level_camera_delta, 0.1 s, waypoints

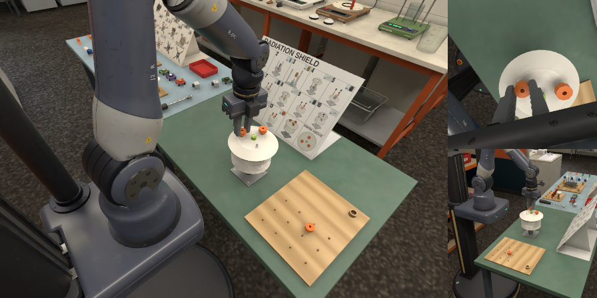R 60 465 523, 0 100 0, 87 0 50, 23. Base. Camera 644, 1 72 69, 100 -2 0

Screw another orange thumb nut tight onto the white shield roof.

R500500500500500500513 B500500500
